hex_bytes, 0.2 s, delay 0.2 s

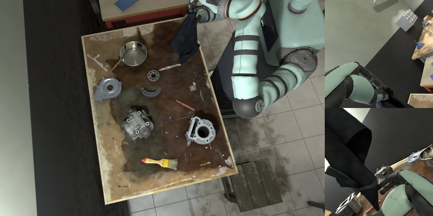R 154 1009 576, 41 7 -91, -91 0 -42, 50, tips 12 8 104, 18 71 105, 3 71 105. L 114 648 540, -45 87 23, 77 50 -40, 0, tips 13 -34 105, 18 -43 106, 4 -39 105. Base. Camera 1145, 1 97 26, 100 -1 0

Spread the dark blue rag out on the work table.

8127ED80980080080075B8017EE80080080F80080081A800800800800800800800FFF800800800800800800800800800800800800
